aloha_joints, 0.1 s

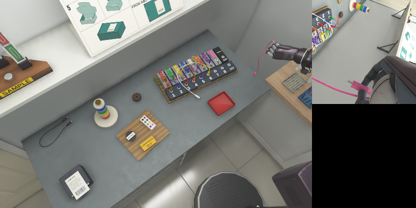R joints 62 50 -34 110 62 -57 -59, 602 -180 439, 91 -14 -38, 15 99 0, 1, tips 14 28 90, 15 47 92, 5 38 52, -9 37 46, -18 35 42. Torso joints 846. Base. Camera 162 519 1261, 40 -13 -91, -35 -94 -2
[1.077, 0.869, -0.596, 1.912, 1.075, -0.994, -1.035, 0.02, 0.014, 0.028, 0.090, 0.015, 0.047, 0.092, 0.005, 0.038, 0.052, -0.009, 0.037, 0.046, -0.018, 0.035, 0.042, 0.846, 0.000, 0.000, 0.000]

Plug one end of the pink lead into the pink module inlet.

[1.077, 0.869, -0.596, 1.912, 1.074, -0.994, -1.035, 0.00, 0.015, 0.040, 0.085, 0.019, 0.035, 0.084, 0.005, 0.038, 0.052, -0.009, 0.037, 0.046, -0.018, 0.035, 0.043, 0.846, 0.000, 0.000, 0.000]
